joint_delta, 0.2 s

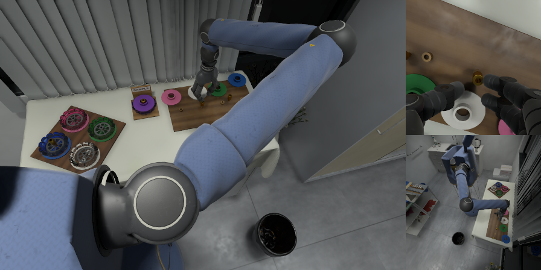R joints 107 57 -126 104 -67 3 22, 708 -460 1007, 0 0 -100, -38 92 0, 25, tips 0 -25 177, 15 23 178, -15 23 178. Torso joints 859. Base. Camera -48 -267 1908, 50 -14 -86, -16 -99 7

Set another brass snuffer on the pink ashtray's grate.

R454500523489511477494501t500501500i500500500m500500500 T501 B500500500
